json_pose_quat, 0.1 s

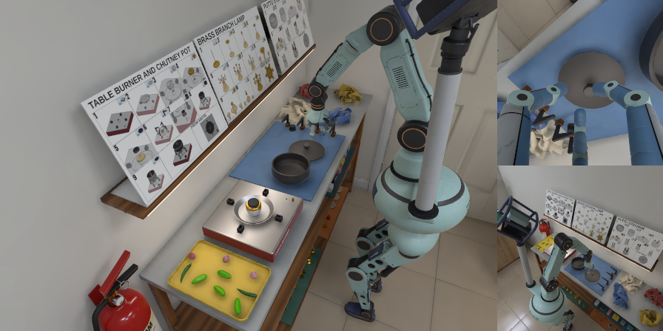R 379 -116 959, 1 -14 -99, 89 45 -6, 40, tips 0 -28 147, 24 14 146, -24 14 147. Base. Camera 28 1108 1791, 40 -67 -62, -88 -46 -7
{"arm": {"position": [0.379, -0.116, 0.959], "rotation": [0.042, 0.522, 0.850, -0.059], "gripper": 0.040, "thumb": [0.000, -0.028, 0.147], "index": [0.024, 0.014, 0.146], "middle": [-0.024, 0.014, 0.147]}, "base": [0.000, 0.000, 0.000]}

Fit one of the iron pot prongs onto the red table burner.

{"arm": {"position": [0.371, -0.170, 0.956], "rotation": [0.052, 0.580, 0.810, -0.067], "gripper": 0.039, "index": [0.024, 0.013, 0.146], "middle": [-0.024, 0.013, 0.147]}}
